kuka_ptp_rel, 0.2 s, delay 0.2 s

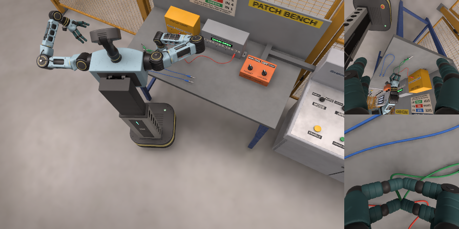R joints 80 65 -106 133 69 -75 20, 326 -203 962, 0 1 -100, 61 79 1, 0, tips 19 -3 110, 19 6 110, -19 4 109, -19 -8 109. L joints -31 83 52 113 122 -97 -151, 364 332 1204, 2 -52 -85, 100 4 0, 112, tips 19 66 131, 19 -66 131, -19 -66 131, -19 66 131. Torso joints 814. Base. Camera -737 -539 2659, 32 13 -94, 6 -99 -12

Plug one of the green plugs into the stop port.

R: PTP_REL {A1 -2.22, A2 0.32, A3 -1.22, A4 -1.07, A5 -2.82, A6 2.14, A7 -0.07}
